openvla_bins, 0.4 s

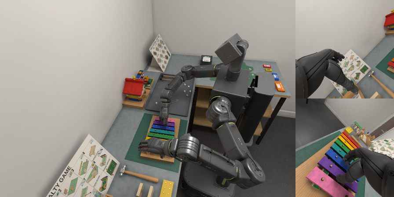R 132 168 1271, 7 74 67, -22 66 -72, 40, tips 12 13 105, 20 70 105, 5 61 105, -8 34 56, -18 33 50. L 18 223 758, -24 62 75, 86 50 -13, 81, tips 13 10 103, 18 -89 104, 3 -90 105, -11 -90 102, -24 -88 86. Base. Camera 1845, -7 -75 -66

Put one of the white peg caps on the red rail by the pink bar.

106 67 184 130 158 156 85 128 129 128 128 124 128 128 126 128 127 128 127 129 128 128 128 128 128 128 128 128 255 128 128 128 128 128 128 128 128 128 128 128 128 128 128 128 128 128 128
